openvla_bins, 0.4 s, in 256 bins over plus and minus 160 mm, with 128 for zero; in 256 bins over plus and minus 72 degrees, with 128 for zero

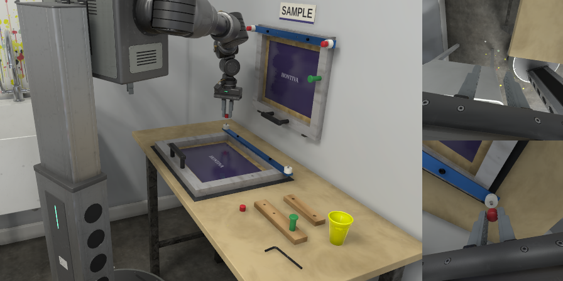R 69 -113 1635, -3 93 37, -94 -15 30, 17. L -358 -223 1678, -3 93 38, 35 36 -86, 40. Base. Camera 602, 3 -93 -37

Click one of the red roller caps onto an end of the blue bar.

127 131 129 128 128 128 1 128 128 128 128 128 128 94 128 128 128
